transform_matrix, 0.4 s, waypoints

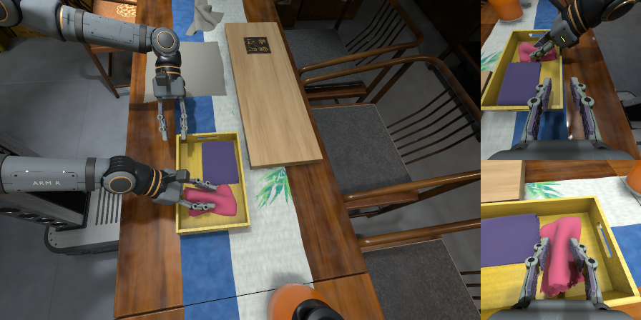R 541 -195 31, 77 -13 -62, -17 -99 0, 42. L 466 -23 98, -3 -82 -57, -100 3 0, 36. Camera 556 -377 637, 13 42 -90, 99 -15 8
right matrix: 0.612 -0.171 0.772 0.541 -0.107 -0.985 -0.133 -0.195 0.784 -0.001 -0.621 0.031; gripper: 0.042
left matrix: -0.018 -0.999 -0.029 0.466 -0.574 0.035 -0.818 -0.023 0.818 0.002 -0.575 0.098; gripper: 0.036

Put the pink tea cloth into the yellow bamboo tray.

right matrix: 0.619 -0.170 0.766 0.541 -0.107 -0.985 -0.133 -0.197 0.778 0.001 -0.629 0.028; gripper: 0.055
left matrix: -0.018 -0.999 -0.030 0.466 -0.575 0.035 -0.817 -0.023 0.818 0.002 -0.576 0.098
